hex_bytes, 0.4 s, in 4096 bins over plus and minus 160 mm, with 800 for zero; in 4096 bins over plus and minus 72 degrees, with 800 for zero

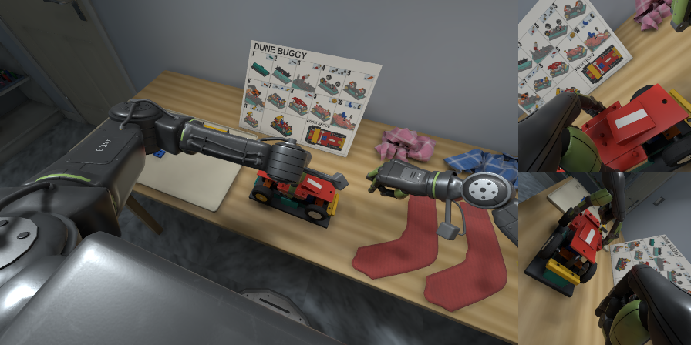R 303 518 309, -11 95 29, -81 -26 53, 0, tips 21 44 80, 17 46 124, 6 43 75, -10 40 66, -22 39 60. L 102 516 340, -1 100 1, -39 1 -92, 88, tips 15 3 124, 23 -99 125, 6 -99 125, -10 -43 55, -22 -42 51. Base. Head 22 55. Camera 624, 0 82 58, 100 0 0

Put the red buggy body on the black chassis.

8047FE801800800800FFF8008008008008008008008008008008008008008008008058048A27F78138003DC800800800800800800800800800800800800800800800800800800800800
